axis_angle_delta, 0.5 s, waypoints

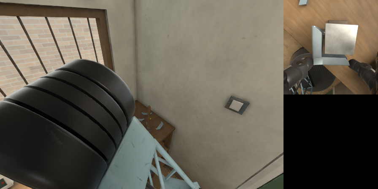R 316 422 82, 0 -1 -100, 96 -28 0, 71, tips 0 -48 176, 30 102 174, 0 47 178, -30 95 176. Base. Head -12 33. Camera 27 185 841, 82 -18 -55, -21 -98 0

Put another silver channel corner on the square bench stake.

position: 0.9 0.5 -0.1; rotation: 0.57 -0.82 0.01 0.7; gripper: 5.6; thumb: 0.0 0.8 -0.1; index: 0.0 0.6 -0.5; middle: 0.0 -1.3 -0.1; ring: 0.0 0.0 0.0
base: 0.0 0.0 0.0
